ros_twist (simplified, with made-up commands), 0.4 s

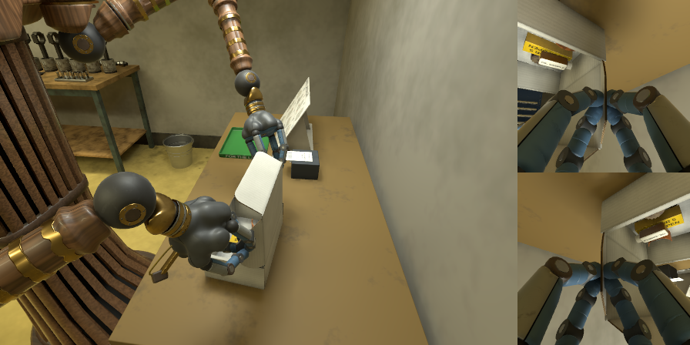R 707 -187 193, 46 48 -75, -18 88 44, 5, tips 0 -15 178, 12 -2 178, 2 10 178, -11 -2 179. L 724 141 192, 41 -51 -75, 27 86 -44, 6, tips 0 14 178, 11 0 179, 1 -11 179, -11 1 179. Base. Camera 831 -591 659, -18 82 -55, 98 21 -1

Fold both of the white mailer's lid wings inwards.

right_twist: {linear: {x: -0.029, y: 0.032, z: -0.003}, angular: {x: 0.04, y: -0.05, z: -0.71}}
right_gripper: {position: 0.000}
right_thumb: {thumb_x: 0.000, thumb_y: 0.000, thumb_z: 0.000}
right_index: {index_x: 0.000, index_y: 0.000, index_z: 0.000}
right_middle: {middle_x: 0.000, middle_y: 0.000, middle_z: 0.000}
right_ring: {ring_x: 0.000, ring_y: 0.000, ring_z: 0.000}
left_twist: {linear: {x: -0.033, y: -0.029, z: -0.003}, angular: {x: -0.04, y: -0.04, z: 0.70}}
left_gripper: {position: 0.000}
left_thumb: {thumb_x: 0.000, thumb_y: 0.000, thumb_z: 0.000}
left_index: {index_x: 0.000, index_y: 0.000, index_z: 0.000}
left_middle: {middle_x: 0.000, middle_y: 0.000, middle_z: 0.000}
left_ring: {ring_x: 0.000, ring_y: 0.000, ring_z: 0.000}
cmd_vel: {linear: {x: 0.000, y: 0.000}, angular: {z: 0.000}}
